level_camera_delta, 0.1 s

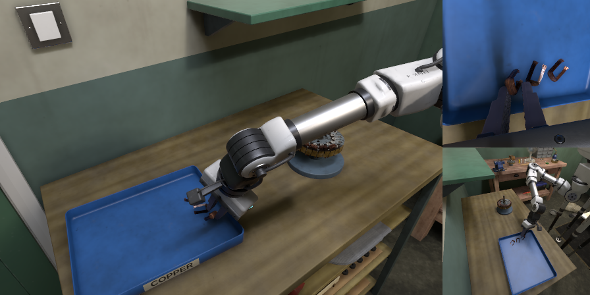R -34 483 440, -31 91 29, -67 -42 61, 17. Base. Camera 522, -3 58 81, 100 5 0

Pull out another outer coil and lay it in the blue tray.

R510484499500500500500 B500500500
